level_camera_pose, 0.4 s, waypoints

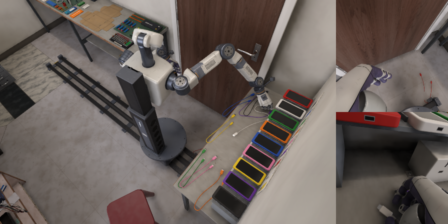R 586 1322 862, 36 93 9, 24 0 -97, 13, tips 17 27 106, 17 67 108, 6 43 74, -10 40 65, -21 39 59. L -77 1320 1237, 6 74 -67, -68 -46 -57, 96, tips 15 12 123, 21 -106 124, 4 -106 125, -13 -107 122, -28 -104 102. Base. Camera 2104, -9 84 54, 99 10 0
R647831465536593509524500403013t500500500i500500500m500500500r500500500l500500500 L481830559506574433432454443096t500500500i500500500m500500500r500500500l500500500 B500500500

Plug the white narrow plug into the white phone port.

R642820469536593509524500403013m500500499
